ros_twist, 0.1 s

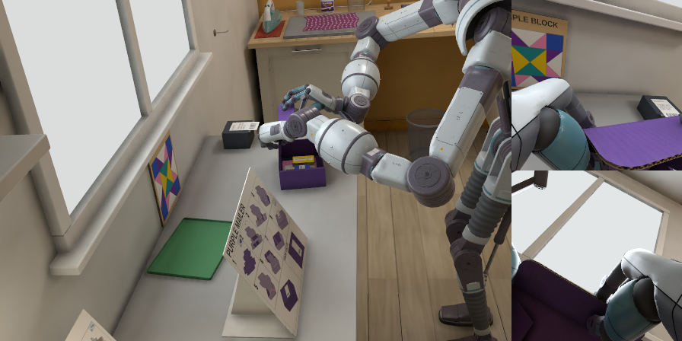R 676 -8 1065, 94 14 -32, 32 5 95, 0, tips 22 49 151, 30 68 155, 5 67 157. L 713 100 991, 4 -68 -73, -100 -5 0, 3, tips 21 -36 154, 30 -59 154, 6 -59 152. Base. Camera 397 1989 1941, 18 -86 -48, -98 -15 -11

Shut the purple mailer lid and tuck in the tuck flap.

right_twist: {linear: {x: 0.000, y: 0.000, z: 0.000}, angular: {x: 0.00, y: 0.00, z: 0.00}}
right_gripper: {position: 0.001}
right_thumb: {thumb_x: 0.000, thumb_y: 0.000, thumb_z: 0.000}
right_index: {index_x: 0.000, index_y: 0.000, index_z: 0.000}
right_middle: {middle_x: 0.000, middle_y: 0.000, middle_z: 0.000}
left_twist: {linear: {x: 0.000, y: 0.000, z: 0.000}, angular: {x: 0.00, y: 0.00, z: 0.00}}
left_gripper: {position: 0.000}
left_thumb: {thumb_x: 0.000, thumb_y: 0.000, thumb_z: 0.000}
left_index: {index_x: 0.000, index_y: 0.000, index_z: 0.000}
left_middle: {middle_x: 0.000, middle_y: 0.000, middle_z: 0.000}
cmd_vel: {linear: {x: 0.000, y: 0.000}, angular: {z: 0.00}}
